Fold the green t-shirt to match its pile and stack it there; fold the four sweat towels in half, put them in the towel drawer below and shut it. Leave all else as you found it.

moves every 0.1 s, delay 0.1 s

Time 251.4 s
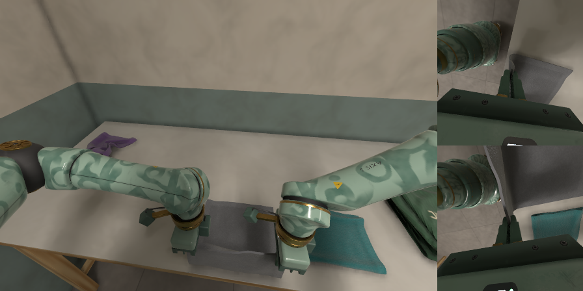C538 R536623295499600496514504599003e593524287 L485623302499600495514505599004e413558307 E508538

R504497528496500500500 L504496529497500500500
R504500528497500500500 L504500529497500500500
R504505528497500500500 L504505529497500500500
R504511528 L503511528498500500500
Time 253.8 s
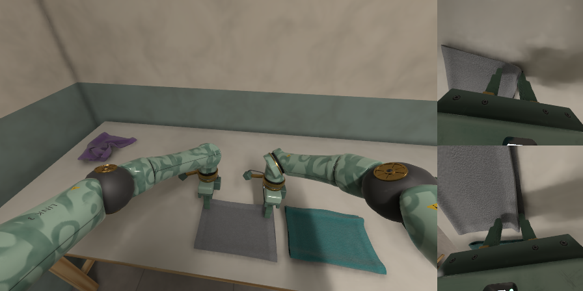C538 R543651344498599488514512598036e571559295 L492651351498599488514513598034e445573307 E508538

R501499505 L501499504
L500499501501500500500
hold
hold
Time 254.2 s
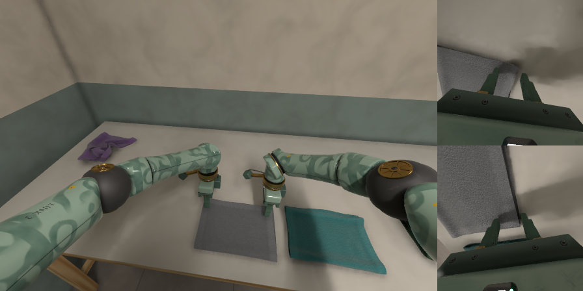C538 R544651347499600495514505599046e572558295 L493651354499600494514506599045e444573307 E508538

hold
hold
R500491501 L500493501
R500483502 L500484502
R500475502 L501475502501500500500
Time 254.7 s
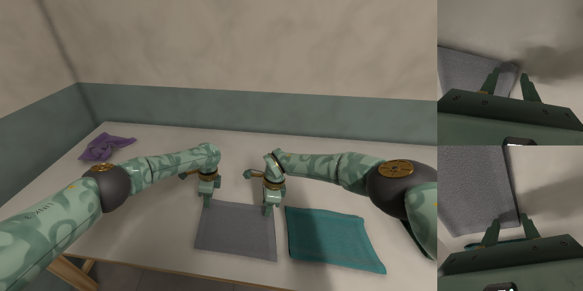C538 R543651347499600495514506599046e572557295 L493650354499600494514506599045e444572308 E508538

R501470500501500500500 L501469501
R501467499502500500500e515476500 L500467498501500500500
R499467497502500500500e515476498 L500467496502500500500
R499468494502500499500 L500468494502500500500
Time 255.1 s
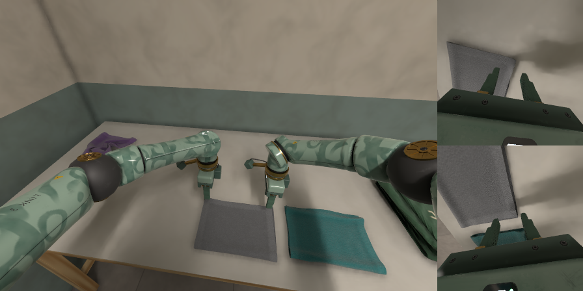C538 R544637348499600497514504599046e577548295 L493637355499600496514504599045e439567310 E508538

R499469492502500499500 L499469493502500499500
R499475492 L499475492
R499483494501500500500 L499483494501500500500
R500492497 L500492496
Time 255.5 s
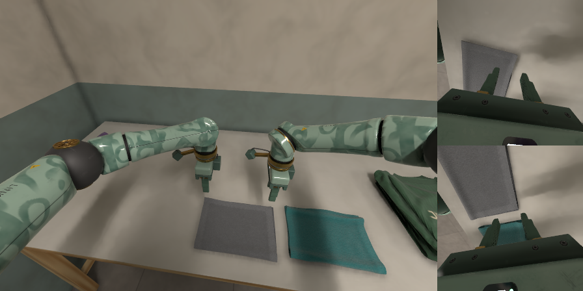C538 R543626345500600500514500599046e582537294 L492625352500600500514500599045e432560311 E508538

hold
R500499499
hold
hold
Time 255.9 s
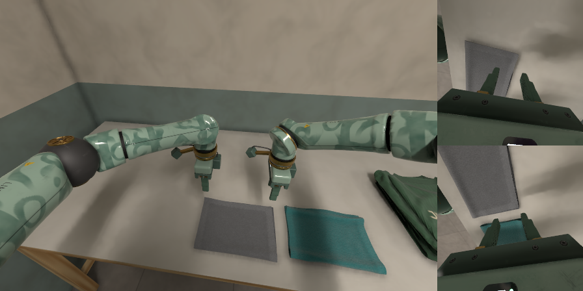C538 R543623344500600500514500599046e583535293 L492622351500600500514500599045e431559311 E508538

B501505500
B504513500
B506522500
R497500501 B508530500
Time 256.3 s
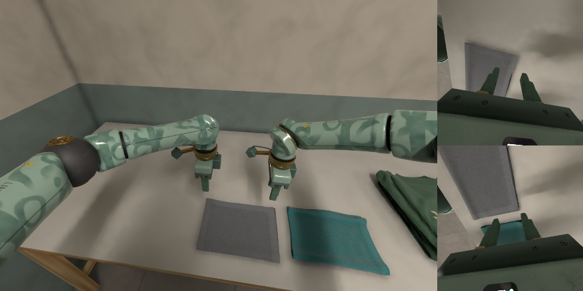C538 R543622344500600500514500599046e582535294 L492622351500600500514500599045e430559312 E508538

B510539500
B513546500
B514552500
B516557500
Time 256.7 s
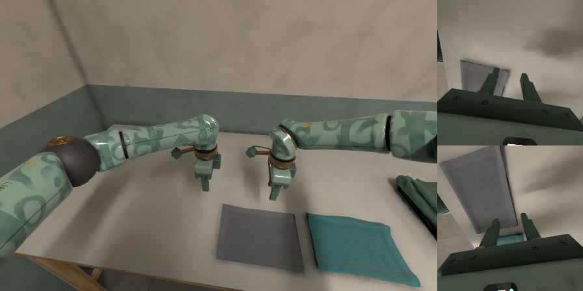C538 R543622344500600500514500599046e586535292 L492622351500600500514500599045e433559310 E508538

B517561500
B517564500
B518566500
B518566500
